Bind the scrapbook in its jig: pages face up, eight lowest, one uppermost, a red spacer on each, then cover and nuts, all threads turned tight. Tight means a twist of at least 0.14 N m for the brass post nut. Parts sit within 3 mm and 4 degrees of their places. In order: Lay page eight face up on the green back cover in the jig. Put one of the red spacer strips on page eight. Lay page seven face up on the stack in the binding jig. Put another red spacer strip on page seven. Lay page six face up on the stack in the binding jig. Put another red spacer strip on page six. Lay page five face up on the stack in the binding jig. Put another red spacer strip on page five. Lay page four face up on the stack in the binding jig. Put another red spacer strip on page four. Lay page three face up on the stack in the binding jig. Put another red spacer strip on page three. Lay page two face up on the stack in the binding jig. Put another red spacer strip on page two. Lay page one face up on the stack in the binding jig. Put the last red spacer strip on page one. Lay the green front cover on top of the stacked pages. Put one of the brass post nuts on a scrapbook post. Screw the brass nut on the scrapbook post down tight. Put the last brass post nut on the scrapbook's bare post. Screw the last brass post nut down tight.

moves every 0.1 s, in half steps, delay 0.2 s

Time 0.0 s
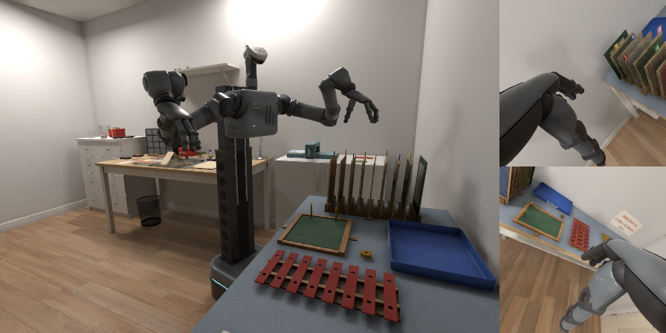C511 R449518447500600500572500431096t517487622i529606624m506607625r482607621e412515537 L620505535500600499427501569096t517513622i529394623m506393625r482393621e617503630

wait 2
B499500499
B498500497
B497500496
B496500494
B495500493
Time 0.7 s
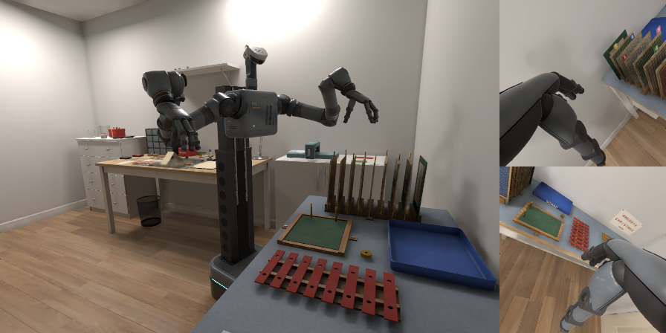C511 R448518448500600500572500430096t517487622i529606624m506607625r482607621e411515538 L620505535500600499428501569096t517513622i529394623m506393625r482393621e617503630

B494500492
B493500492
B493500491
B492500490
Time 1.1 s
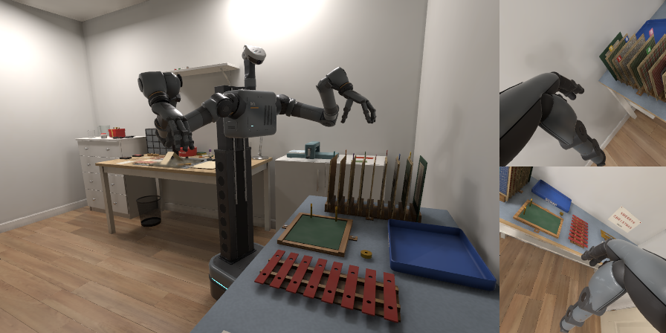C511 R443518450500600500571500429096t517487622i529606624m506607625r482607621e409515540 L616505534500600499429501571096t517513622i529394623m506393625r482393621e616503629

B492500489
B491500488
B490500488
B490500487
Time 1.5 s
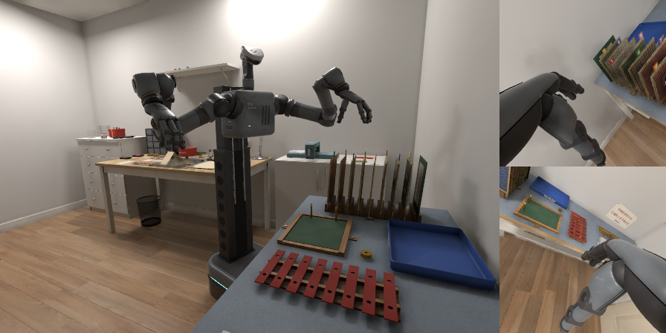C511 R434518455500600500568500427096t517487622i529606624m506607625r482607621e403515547 L610505532500600499432501573096t517513622i529394623m506393625r482393621e613503628

B490500487
B489500487
B489500487
B489500486
